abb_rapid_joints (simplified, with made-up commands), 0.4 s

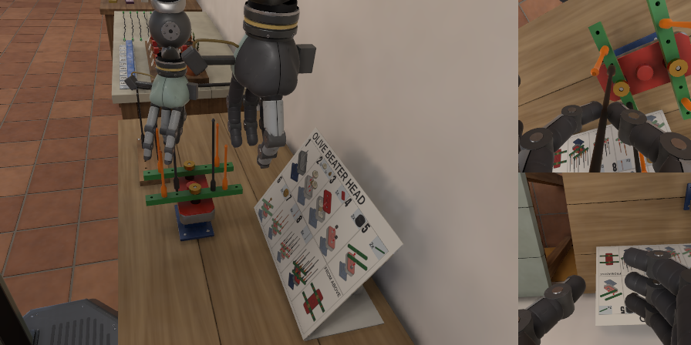R joints 135 52 -134 106 -77 24 46, 505 -357 477, -1 1 -100, 0 100 1, 34, tips 0 -26 145, 23 25 147, 0 26 147, -23 25 147. L joints 96 8 -110 104 -66 3 65, 424 -38 303, -4 -7 -100, 50 86 -8, 1, tips 0 10 144, 23 -78 145, 0 -9 146, -23 -81 144. Torso joints 928. Base. Camera 356 -762 746, 29 76 -59, 95 -30 8
T_ROB_R: MoveAbsJ [134.6,51.9,-133.9,105.6,-76.8,23.5,46.2], v10, fine, tool0;
T_ROB_R: g_MoveTo 33.9;
T_ROB_R: Set_thumb [0.0,-26.1,145.0];
T_ROB_R: Set_index [23.0,25.0,146.9];
T_ROB_R: Set_middle [0.0,25.5,147.1];
T_ROB_R: Set_ring [-23.0,25.2,146.8];
T_ROB_L: MoveAbsJ [95.8,7.6,-109.5,103.5,-66.1,3.0,65.4], v10, fine, tool0;
T_ROB_L: g_MoveTo 1.4;
T_ROB_L: Set_thumb [0.0,10.4,144.4];
T_ROB_L: Set_index [23.0,-77.7,145.3];
T_ROB_L: Set_middle [0.0,-8.7,146.1];
T_ROB_L: Set_ring [-23.0,-81.4,144.0];
Set_torso [927.9];
Set_base [0.0,0.0,0.0];

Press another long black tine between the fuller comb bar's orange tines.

T_ROB_R: g_MoveTo 34.1;
T_ROB_R: Set_thumb [0.0,-26.5,145.1];
T_ROB_R: Set_index [23.0,25.8,146.9];
T_ROB_R: Set_middle [0.0,25.7,147.0];
T_ROB_R: Set_ring [-23.0,24.5,146.7];
T_ROB_L: MoveAbsJ [94.4,7.3,-110.4,102.7,-65.4,1.8,64.8], v40, fine, tool0;
T_ROB_L: g_MoveTo 0.0;
T_ROB_L: Set_thumb [0.0,3.2,141.2];
T_ROB_L: Set_index [23.0,-77.6,145.4];
T_ROB_L: Set_middle [0.0,1.7,141.6];
T_ROB_L: Set_ring [-23.0,-81.0,144.2];
Set_base [0.0,0.1,0.0];
